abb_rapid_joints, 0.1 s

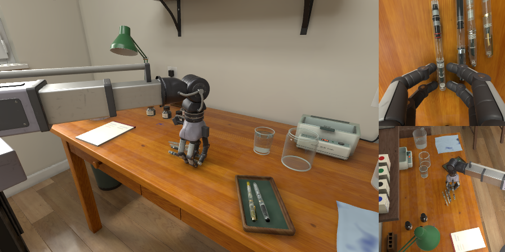R joints -59 118 100 1 -90 -28, 407 600 15, -1 1 -100, 5 100 1, 16, tips 19 -16 147, 18 16 147, -18 15 146, -18 -16 146. Torso joints 679. Camera 727 137 392, -54 74 -41, 81 59 -1
MoveAbsJ [-59.0,118.2,100.1,0.6,-89.8,-28.1], vmax, fine, tool0;
g_MoveTo 15.8;
Set_thumb [18.6,-16.1,146.6];
Set_index [18.4,15.6,146.9];
Set_middle [-18.4,15.3,146.5];
Set_ring [-18.4,-15.8,146.3];
Set_torso [679.4];

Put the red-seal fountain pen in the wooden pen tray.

MoveAbsJ [-59.4,118.7,100.7,0.0,-90.0,-27.6], vmax, fine, tool0;
g_MoveTo 29.5;
Set_thumb [18.3,-16.2,146.8];
Set_index [18.4,28.6,150.9];
Set_middle [-18.4,15.9,147.1];
Set_ring [-18.4,-17.6,148.0];
Set_torso [677.7];
